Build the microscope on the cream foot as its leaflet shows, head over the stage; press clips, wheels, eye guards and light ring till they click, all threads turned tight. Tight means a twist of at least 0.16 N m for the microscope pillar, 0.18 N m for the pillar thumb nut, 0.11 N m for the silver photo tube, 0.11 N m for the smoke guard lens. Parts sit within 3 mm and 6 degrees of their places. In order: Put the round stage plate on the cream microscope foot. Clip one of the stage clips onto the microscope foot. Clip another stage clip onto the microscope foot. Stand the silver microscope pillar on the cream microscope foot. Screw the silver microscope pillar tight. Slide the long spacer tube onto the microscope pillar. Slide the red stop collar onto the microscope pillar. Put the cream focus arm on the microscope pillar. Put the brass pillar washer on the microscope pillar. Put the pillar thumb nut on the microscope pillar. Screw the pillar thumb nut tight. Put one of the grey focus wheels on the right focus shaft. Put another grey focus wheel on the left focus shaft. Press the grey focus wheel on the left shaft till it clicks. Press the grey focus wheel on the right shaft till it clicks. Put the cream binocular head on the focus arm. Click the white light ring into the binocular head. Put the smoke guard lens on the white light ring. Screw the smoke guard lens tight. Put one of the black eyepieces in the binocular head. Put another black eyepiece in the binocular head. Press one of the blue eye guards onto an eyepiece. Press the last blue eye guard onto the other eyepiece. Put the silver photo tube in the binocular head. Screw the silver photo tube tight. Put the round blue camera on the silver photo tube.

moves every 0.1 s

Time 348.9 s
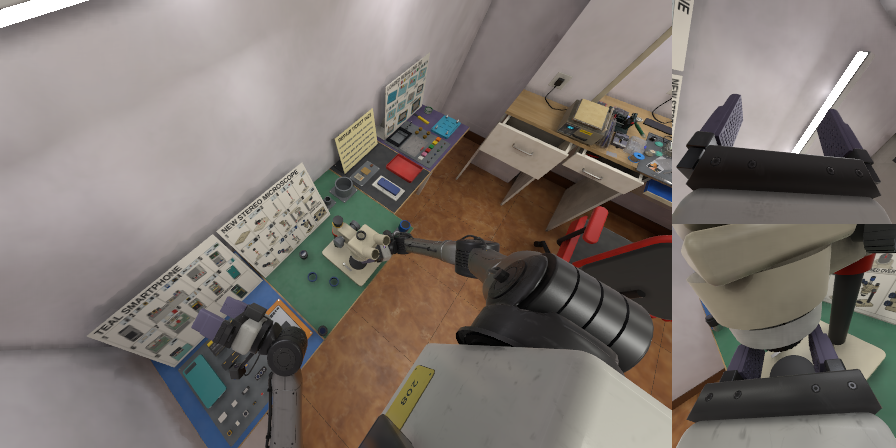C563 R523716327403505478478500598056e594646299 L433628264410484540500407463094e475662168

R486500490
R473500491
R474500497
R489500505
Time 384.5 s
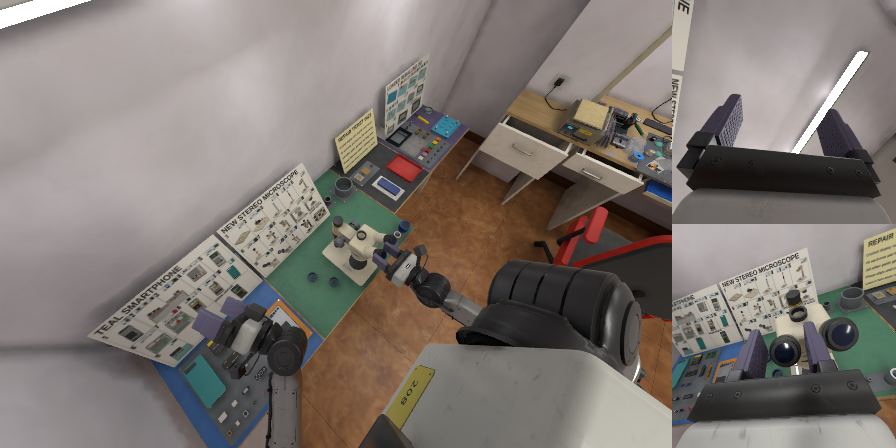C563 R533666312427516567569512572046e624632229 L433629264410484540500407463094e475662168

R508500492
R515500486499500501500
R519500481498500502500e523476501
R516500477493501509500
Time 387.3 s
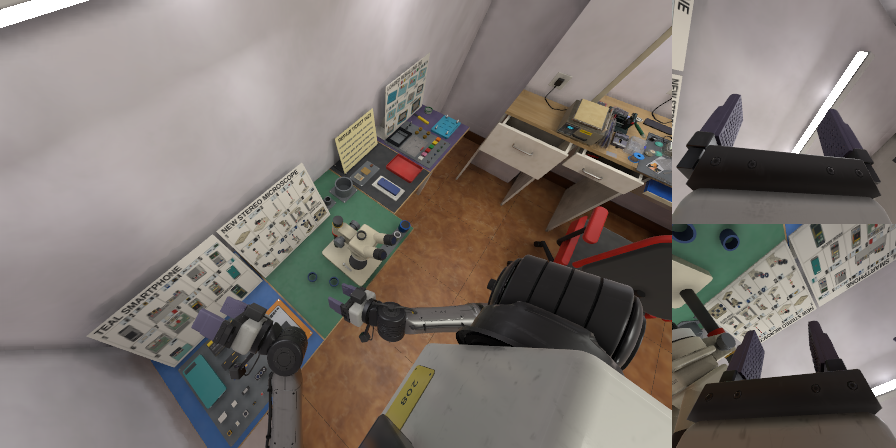C563 R499683281425550542436457437056e616645263 L433629264410484540500407463094e475662168

R486529499461518491500e470519513
R488530500462521488500e466519506
R490532502464523486500
R493535506466526484500
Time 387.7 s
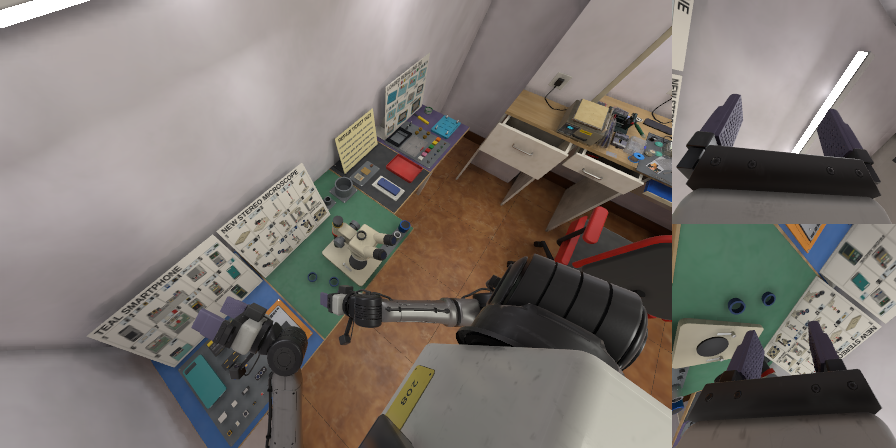C563 R494696281447580527415449487056e602653265 L433629264410484540500407463094e475662168

R495537510469528482500
R498540516473530481500e454517491
R501543522477532480500e452514495
R506546529481532480500e453511501
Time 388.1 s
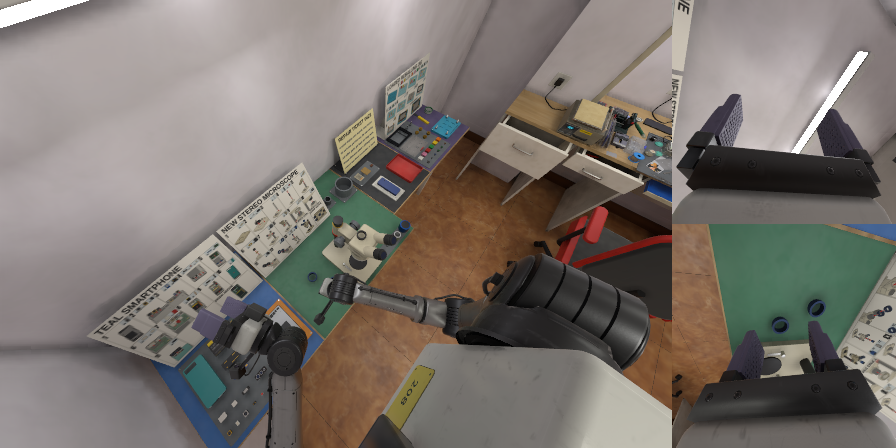C563 R494713289480598509411478541056e583660262 L433629264410484540500407463094e475662168

R508547534486529481500
R509545536491521486500
R508540532495513491500
R507529521498506496500
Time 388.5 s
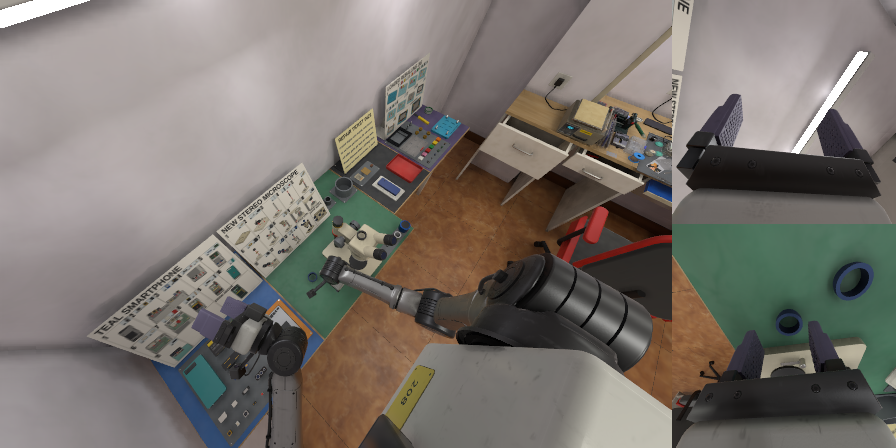C563 R496729301499600500423499564056e568662266 L433628264410484540500407463094e475662168

R504518511
hold
R500502501
hold
hold
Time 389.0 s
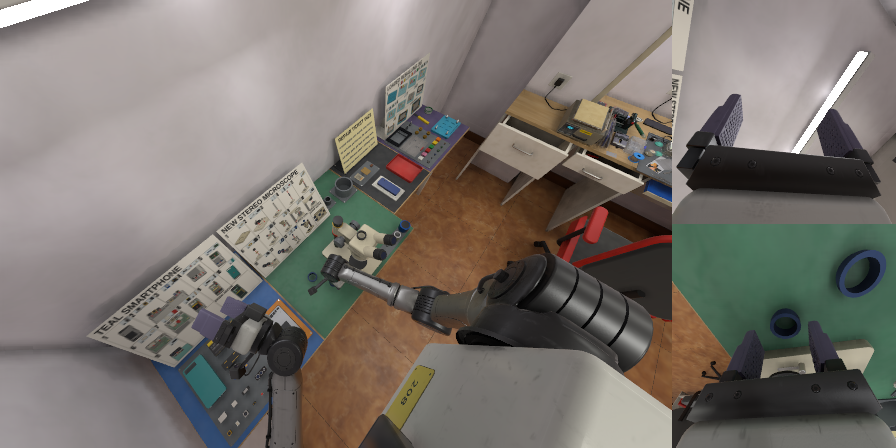C563 R497734304500600500424500565056e566662268 L433629264410484540500407463094e475662168

R500500500
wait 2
R500504501
R499510501
R499516501
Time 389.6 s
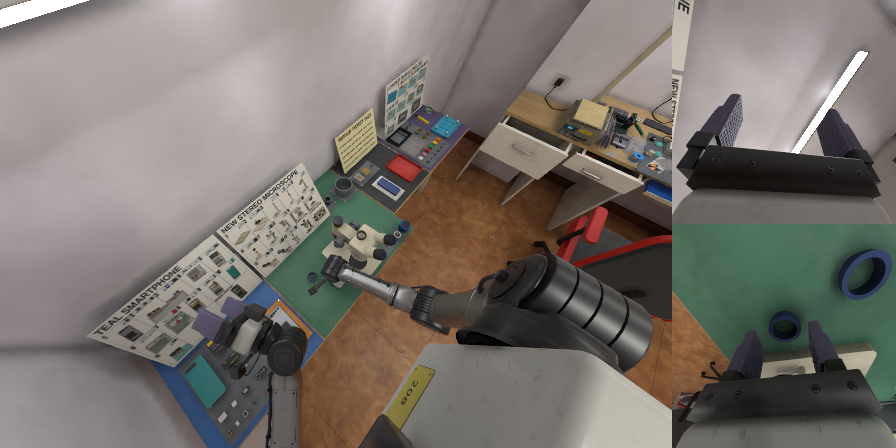C563 R497737304500600500424500565056e565662268 L433629264410484540500407463094e475662168

R499520500
R499517500
R499511500
R500505500
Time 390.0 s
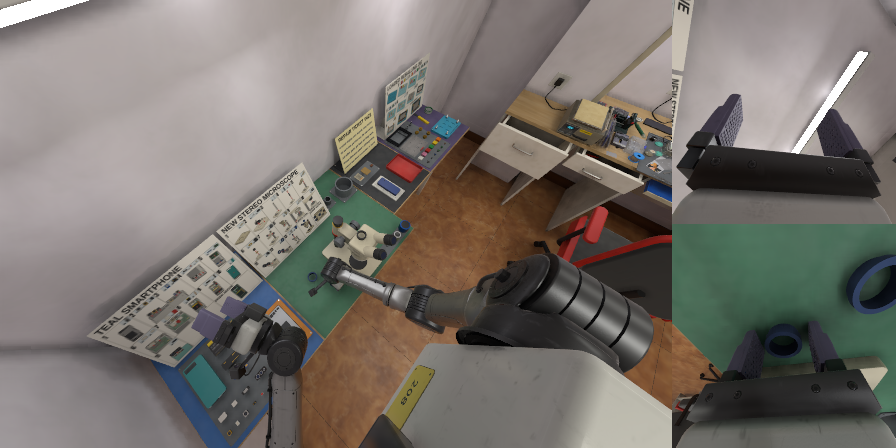C563 R497743304500600500424500565056e562662269 L433629264410484540500407463094e475662168

hold
hold
R500500501500500500469
hold
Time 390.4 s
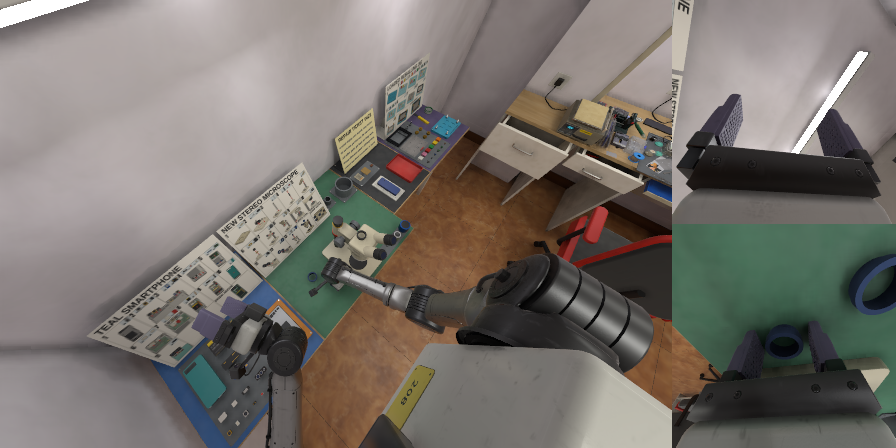C563 R497743304500600500424500565056e562662269 L433629264410484540500407463094e475662168

hold
hold
hold
hold
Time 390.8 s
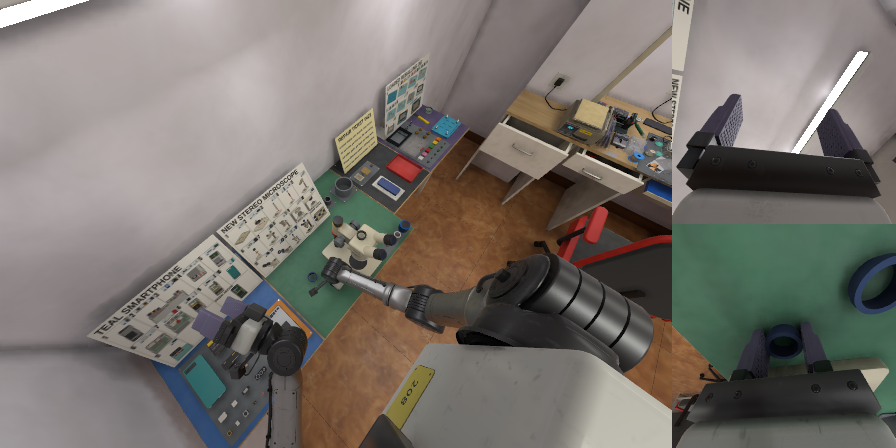C563 R497743304500600500424500565041e562662269 L433629264410484540500407463094e475662168

hold
hold
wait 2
R501495497
R504490493500501500500
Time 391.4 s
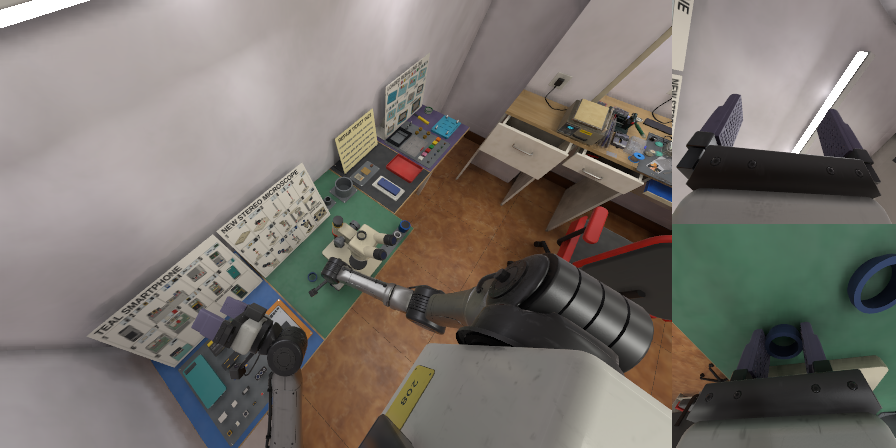C563 R497742304500600500424500565040e562662268 L433628264410484540500407463094e475662168

R512482484500504501500e525500485
R522475474501508503500e538499474
R532469468502515507500
R539467468503521511500
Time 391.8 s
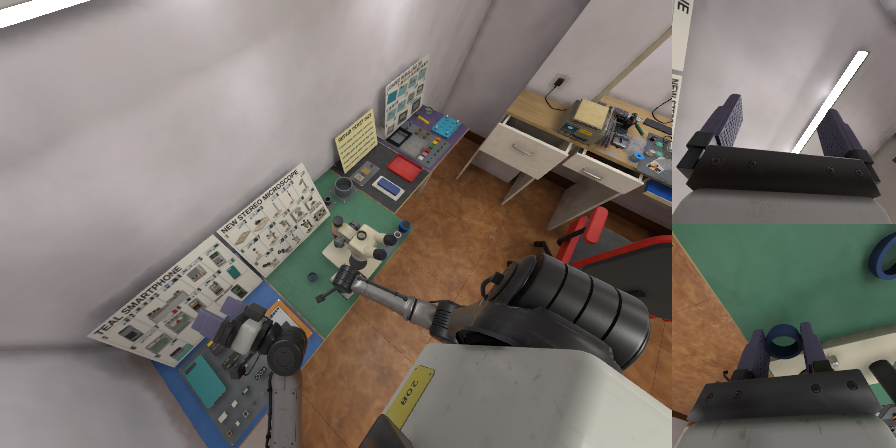C563 R507731293493600502435494576040e576661258 L433628264410484540500407463094e475662168

R544465475505525515500
R547464483507528518500
R549461493509530521500e554465440
R549459500509530522500
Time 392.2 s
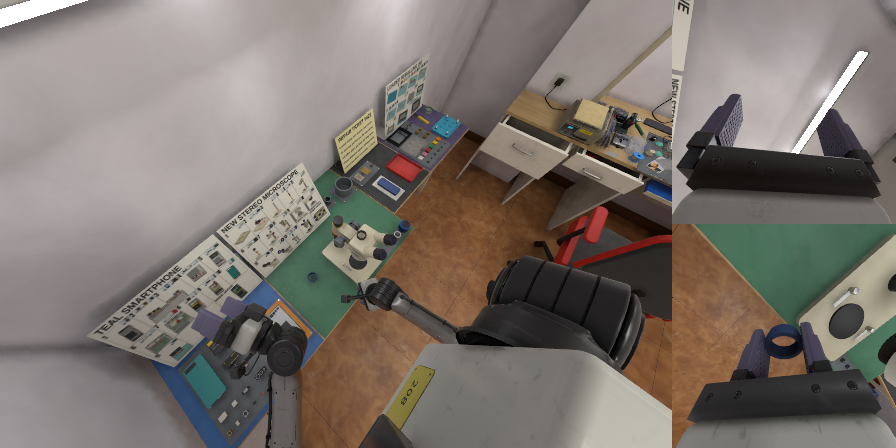C563 R526715288471594519474473593040e599651234 L433628264410484540500407463094e475662168

R548457508508528522500
R547456514505527522500
R543453520502525520500e533464477
R539451525499523518500e531469490
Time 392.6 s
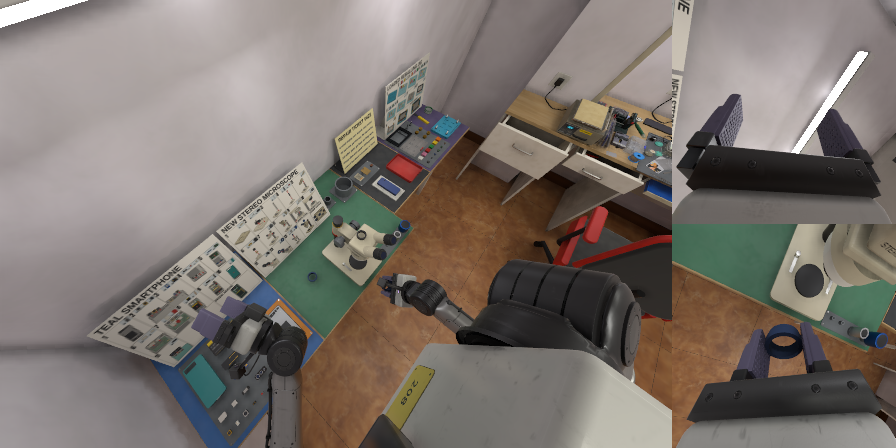C563 R545696294456582537518467593040e615635219 L433629264410484540500407463094e475662168

R532449529496520516500
R524449533494516515500
R512448537494512514500e507501511
R501449539495510512500e488518510
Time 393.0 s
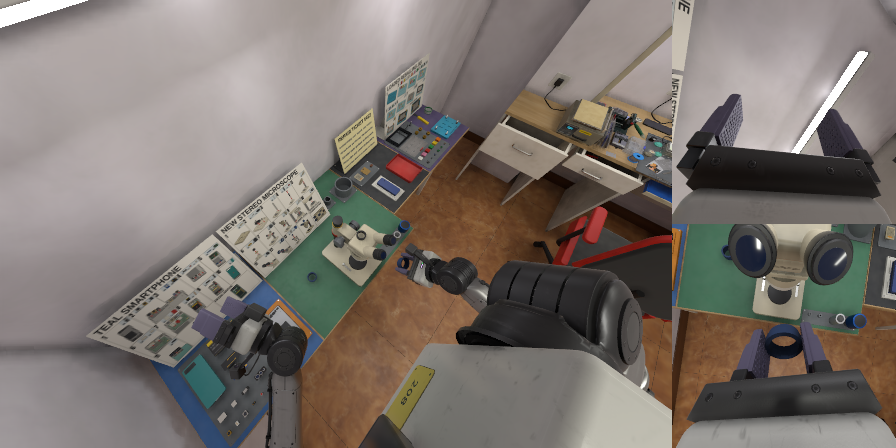C563 R553675308448575541542481589040e623629221 L433629264410484540499407463094e475662167

R490457535497507510500e483526517
R486468531499504508500e488524525
R488482523500502505500e492517523
R491493513
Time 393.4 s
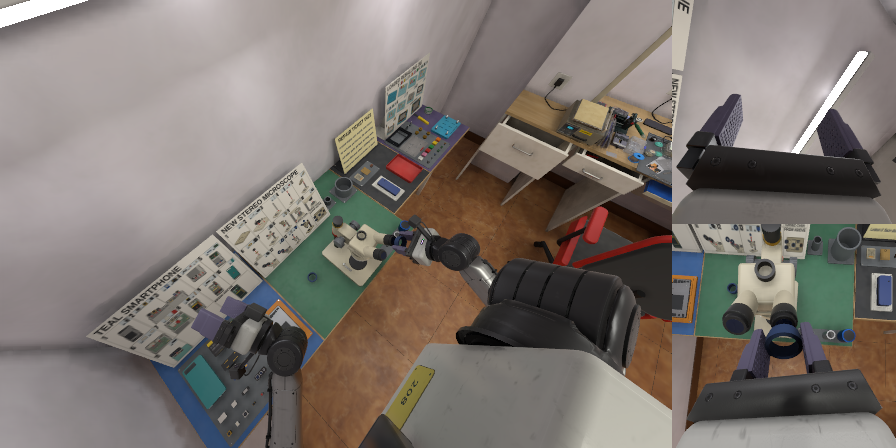C563 R548664319443571542549487586040e618638229 L433628264410484540500407463094e475662168

R495500504
hold
hold
hold
hold
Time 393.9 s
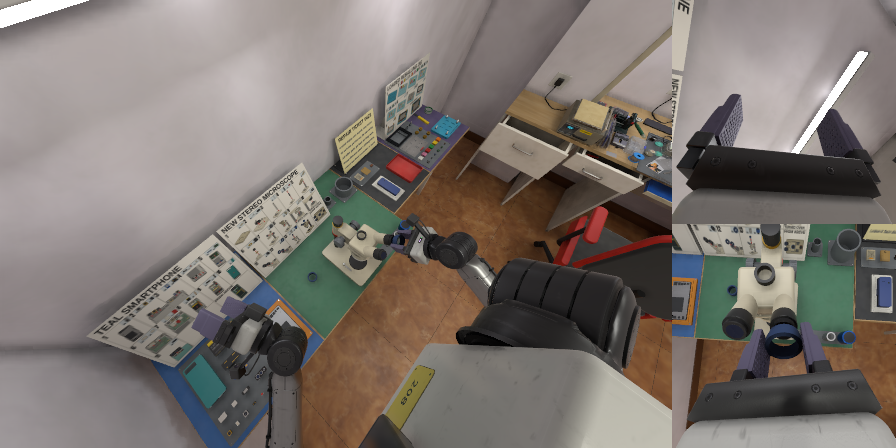C563 R547664319443571542549487586040e617639231 L433629264410484540500407463094e475662168

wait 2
R499501501
R497503502
R496505503
R495506503499500500500
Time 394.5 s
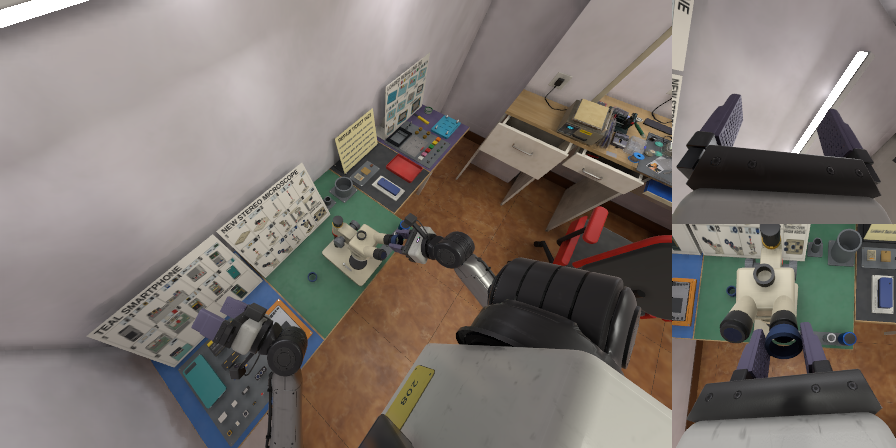C563 R546665320443571542549487586040e616640231 L433629264410484540500407463094e475662168

R496505503
R498503502
hold
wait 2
R499501501
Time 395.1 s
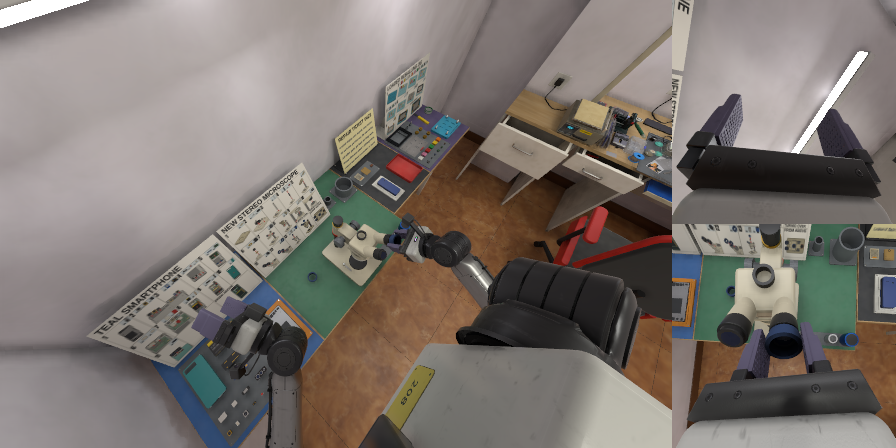C563 R545666321443571542549488586040e615641233 L433629264410484540500407463094e475662168

R498502502
R497504502
R497504503
R496505503
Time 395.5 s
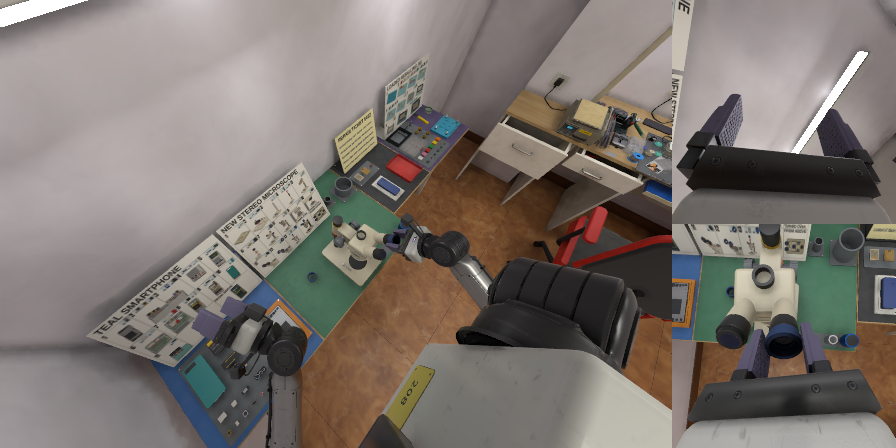C563 R545667321443571542549488586040e614642233 L433629264410484540500407463094e475662168

R496505503500500500500
R496505503
hold
hold
R497503502
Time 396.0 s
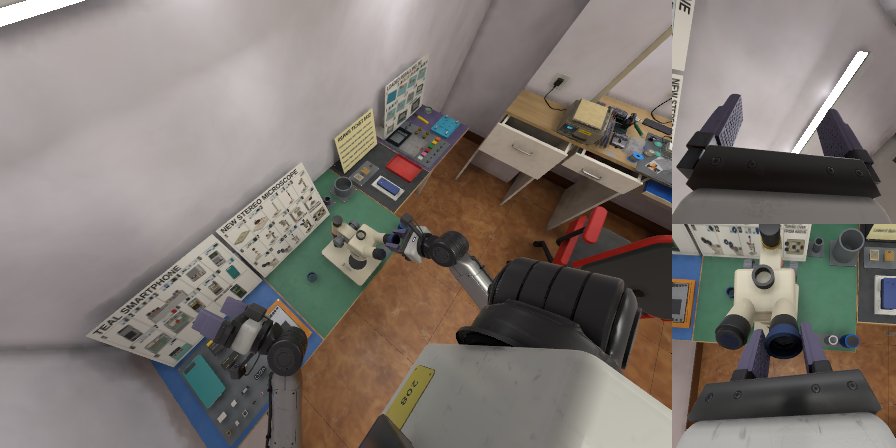C563 R545667321443571542549488586040e614642233 L433629264410484540499407463094e475662168

R498502502
R499501501
R499500500
hold
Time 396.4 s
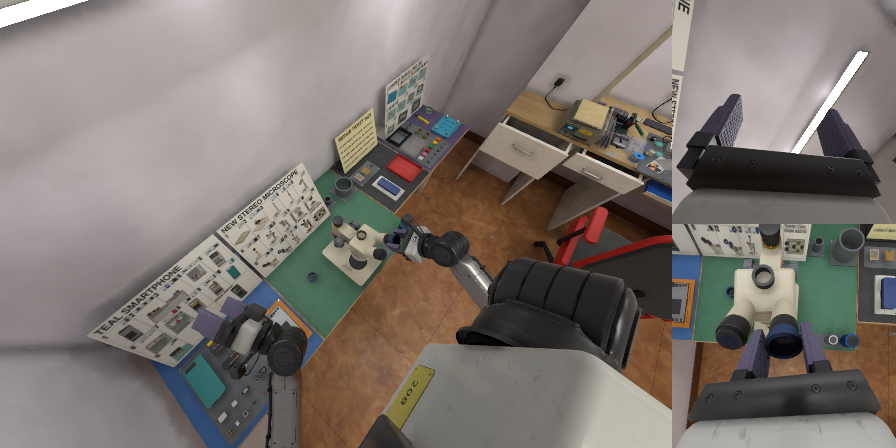C563 R545667321443571542549488586040e614642233 L433628264410484540500407463094e475662168

hold
R500500501500500500510
hold
hold
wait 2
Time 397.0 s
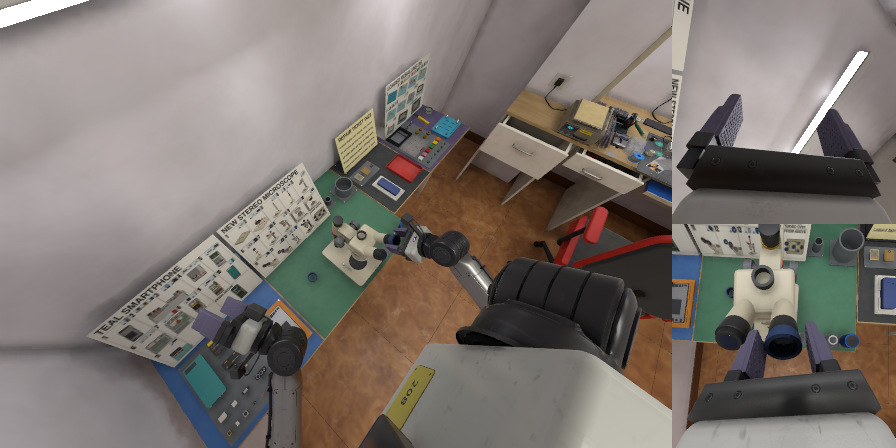C563 R545667321443571542549488586050e614642233 L433628264410484540500407463094e475662168

hold
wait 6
R502497498
R505493495
R511490489
